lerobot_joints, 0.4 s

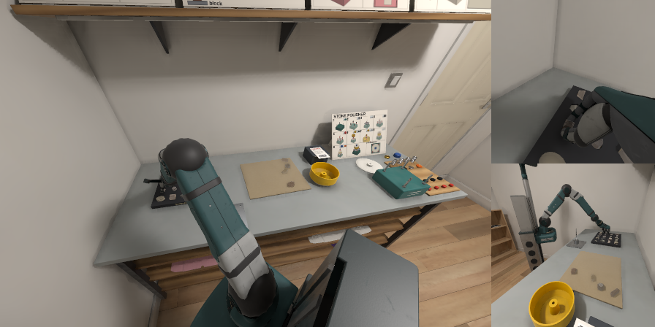R joints 10 36 103 -4 41, 703 -77 797, 31 35 -88, 75 -66 0, 6, tips 15 32 124, 15 61 125, 7 45 63. Torso joints 480. Base. Head -51 39. Camera -6 106 1443, 49 -60 -63, -78 -63 0
{"j1.pos": 9.8, "j2.pos": 36.2, "j3.pos": 102.6, "j4.pos": -4.0, "j5.pos": 41.3, "grip.pos": 6, "thumb_x.pos": 15.3, "thumb_y.pos": 32.0, "thumb_z.pos": 124.2, "index_x.pos": 15.5, "index_y.pos": 60.5, "index_z.pos": 125.4, "middle_x.pos": 6.9, "middle_y.pos": 45.2, "middle_z.pos": 62.9, "t1.pos": 480.0, "forward.pos": 0.0, "left.pos": 0.0, "turn_left.pos": 0.0, "pan.pos": -51.1, "tilt.pos": 39.0}

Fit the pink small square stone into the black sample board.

{"j1.pos": 9.9, "j2.pos": 35.9, "j3.pos": 102.7, "j4.pos": -3.9, "j5.pos": 41.3, "grip.pos": 11, "thumb_x.pos": 15.5, "thumb_y.pos": 27.7, "thumb_z.pos": 124.3, "index_x.pos": 15.6, "index_y.pos": 65.0, "index_z.pos": 125.6, "middle_x.pos": 6.9, "middle_y.pos": 45.2, "middle_z.pos": 62.7, "t1.pos": 480.0, "forward.pos": 0.0, "left.pos": 0.0, "turn_left.pos": 0.0, "pan.pos": -51.0, "tilt.pos": 39.0}
